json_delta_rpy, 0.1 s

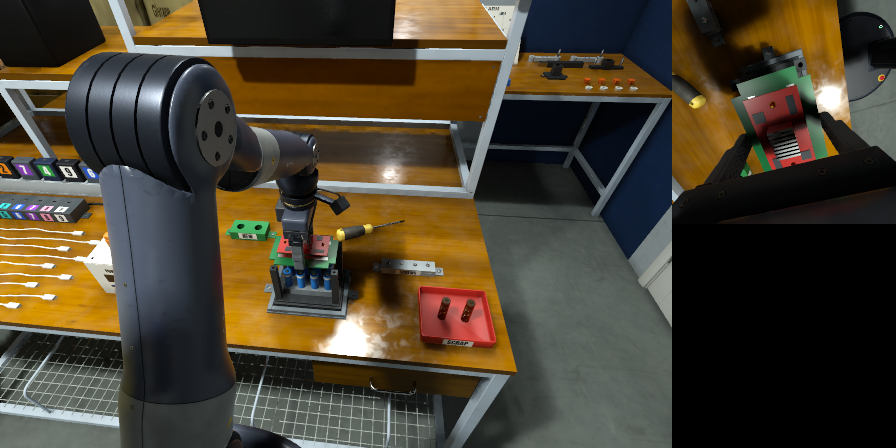R 501 -41 159, -1 1 -100, -100 -1 1, 91. Base. Camera -9 -187 710, 72 11 -68, 13 -99 -3

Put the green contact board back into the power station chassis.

{"arm": {"position": {"x": 0.0, "y": -0.8, "z": -3.1}, "grip": 0.74}}
